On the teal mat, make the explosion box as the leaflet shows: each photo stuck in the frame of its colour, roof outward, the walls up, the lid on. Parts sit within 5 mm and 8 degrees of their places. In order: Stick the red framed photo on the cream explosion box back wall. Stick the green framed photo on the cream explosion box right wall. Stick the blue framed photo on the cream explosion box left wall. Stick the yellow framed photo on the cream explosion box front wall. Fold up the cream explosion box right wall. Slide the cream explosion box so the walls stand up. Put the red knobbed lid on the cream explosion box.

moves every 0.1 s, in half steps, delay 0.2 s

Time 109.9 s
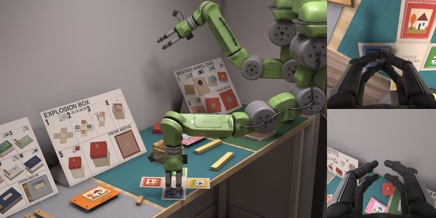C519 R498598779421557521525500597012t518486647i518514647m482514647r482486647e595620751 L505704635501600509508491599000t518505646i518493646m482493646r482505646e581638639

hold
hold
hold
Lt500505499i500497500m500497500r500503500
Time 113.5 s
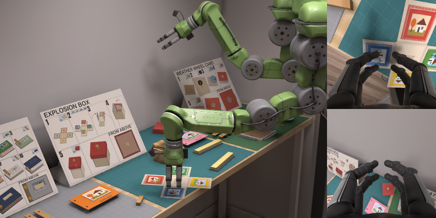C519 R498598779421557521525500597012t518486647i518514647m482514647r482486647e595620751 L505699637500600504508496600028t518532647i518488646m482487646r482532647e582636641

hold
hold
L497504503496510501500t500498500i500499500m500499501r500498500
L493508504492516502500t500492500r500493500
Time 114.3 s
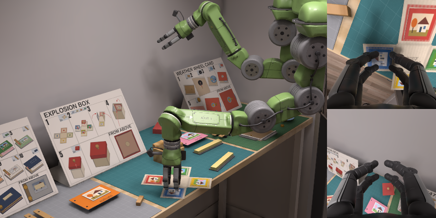C519 R498598779421557521525500597012t518486647i518514647m482514647r482486647e595620751 L503701637500600500516500599020t518523647i518487647m482486647r482524647e581638641

L500510490t500498500i500499500m500500501r500498500
L503514497t500498500i500501500m500501500r500498500
L512510499t500493498i500507497m500507497r500490497
L520502497t500498500i500498500m500499500r500499500
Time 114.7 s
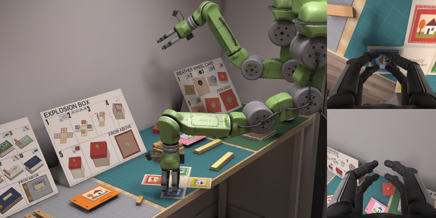C519 R498598779421557521525500597012t518486647i518514647m482514647r482486647e595621751 L502703634500600500516500599012t518516646i518488646m482487646r482517646e579638640

L525500500i500497501r500499501
L521498509t500503502r500502502
L512500518t500502501
L503502522
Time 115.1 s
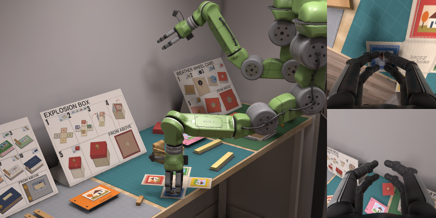C519 R498598779421557521525500597012t518486647i518514647m482514647r482486647e595621751 L506704634499600500516500599010t518513646i518487646m482488646r482513646e582640640

L492502516
L484502510r500503501
L482502500t500501500
L484502492i500499500
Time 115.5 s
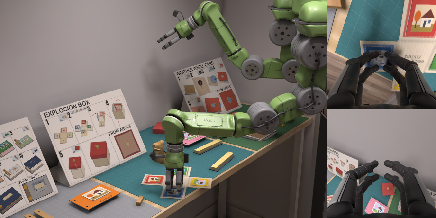C519 R498598779421557521525500597012t518486647i518514647m482514647r482486647e595620751 L505704638500600500516500599011t518514647i518487647m482487646r482512646e583640642

L492502483r500503501
L499500480
L503492485
L505482495r500499500
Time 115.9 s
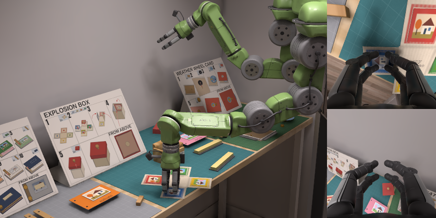C519 R497598779421557521525500597012t518486647i518514647m482514647r482486647e595621751 L502704636500600501516499599012t518515647i518486647m482487646r482516647e579638641

L513464501t500499500r500498500
L520448505
L524440505
L524440505
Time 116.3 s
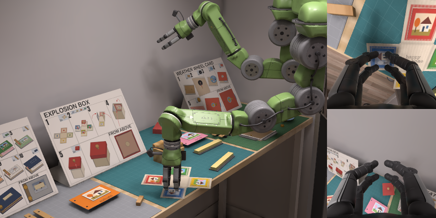C519 R497598779421557521525500597012t518486647i518514647m482514647r482486647e595620751 L504699635499600500516500599012t518514647i518486647m482487646r482515647e581637641

L517462502
L506484501500500498500
hold
hold
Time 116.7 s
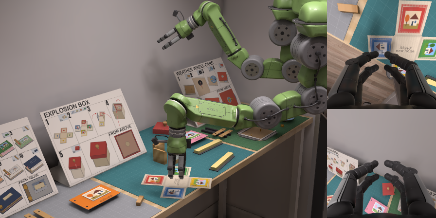C519 R498598779421557521525500597012t518486647i518514647m482514647r482486647e595620751 L508689636499600500516500599012t518514647i518486647m482487646r482514647e585634641

L503498522500518500500t500503500i500498500m500497500r500502499
L505496544500538500500t500508500i500492500m500491500r500508499
L507494556500554500500t500513500i500487500m500486500r500513500
L506494558500564500500t500516500i500483500m500483500r500517500
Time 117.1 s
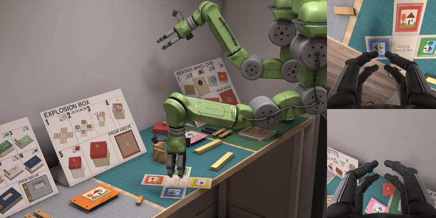C519 R497598779421557521525500597012t518486647i518514647m482514647r482486647e595621751 L508689639500600500525500597015t518515647i518485647m482485646r482515646e585634642

L505496556500568500500t500517500i500482500m500482500r500518500
L504496552500568500500t500518500i500481500m500482500r500519500
L504496550500570500500t500514500i500485500m500486500r500515500
L504496550502570500500i500491500m500491500r500509500
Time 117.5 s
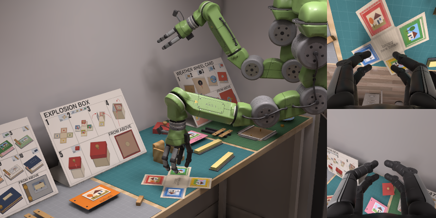C519 R498598779421557521525500597012t518486647i518514647m482514647r482486647e595620751 L509688651499600500566501575053t518535647i518466647m482466647r482534647e585635646

L506496550501570498500
L506496552500568498500
L505496554500568500500
L505494556502564500500
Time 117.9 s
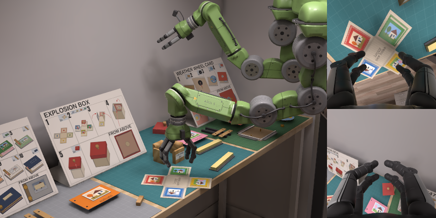C519 R498598779421557521525500597012t518486647i518514647m482514647r482486647e595620751 L510687662500600500595500531076t518546647i518454647m482455647r482546647e585636649

L504496552502552500500
L504496542500536500500
L504496524500518500500
L504498507
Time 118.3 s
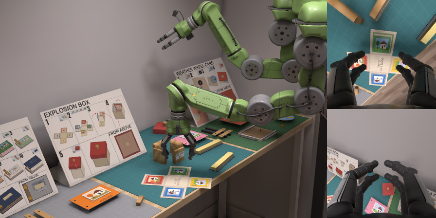C519 R498598779421557521525500597012t518486647i518514647m482514647r482486647e595620751 L510687674500600500599500489076t518546647i518454647m482454647r482546647e584636654

Le496530499
hold
hold
hold
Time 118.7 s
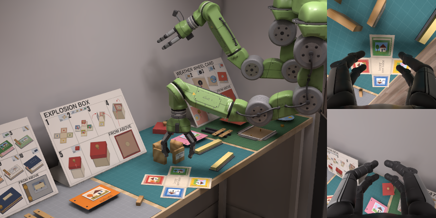C519 R498598779421557521525500597012t518486647i518514647m482514647r482486647e595620751 L511686676500600500599499484076t518546647i518454647m482454647r482546647e584637655

L502518500
L504540499500500502500
L504552499
L504554499
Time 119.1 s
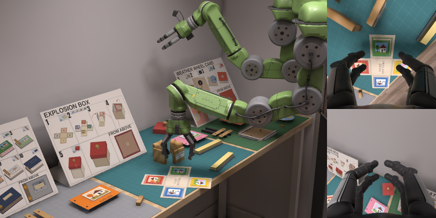C519 R498598779421557521525500597012t518486647i518514647m482514647r482486647e595620751 L511689676501600500599499484076t518546647i518454647m482454647r482546647e583638655

L502544500
L502530500
L502520500
L504518499500500502500
